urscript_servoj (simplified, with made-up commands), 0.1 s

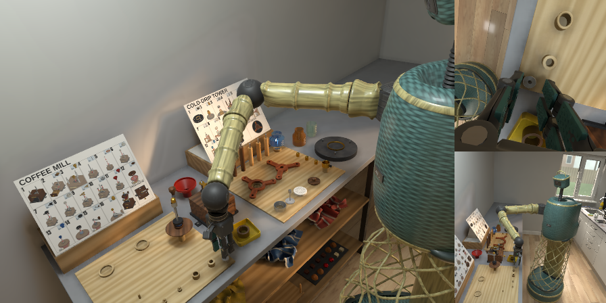R joints 91 28 72 103 -94 -73 34, 696 -6 78, 1 -1 -100, 67 -74 1, 33. Torso joints 710. Base. Camera 585 813 968, 6 -85 -52, -99 0 -11
servoj([1.5921, 0.4919, 1.2501, 1.8061, -1.6387, -1.2729, 0.5869])
rq_move(180)
set_torso([0.710])
set_base([0.000, 0.000, 0.0000])

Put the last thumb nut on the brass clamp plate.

servoj([1.5684, 0.4856, 1.2353, 1.7933, -1.6617, -1.2523, 0.5885])
set_torso([0.712])
set_base([0.000, 0.000, 0.0001])
